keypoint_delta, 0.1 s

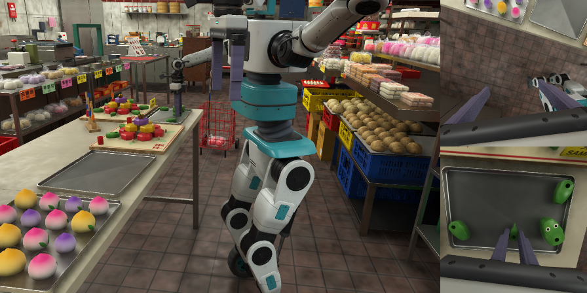R -213 448 1772, 0 100 0, 21 0 98, 23. L 16 144 809, 0 100 0, -30 0 95, 128. Base. Camera 467, 1 34 94, 100 -2 0

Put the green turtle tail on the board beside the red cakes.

R500500500501500504499500496 B500500500
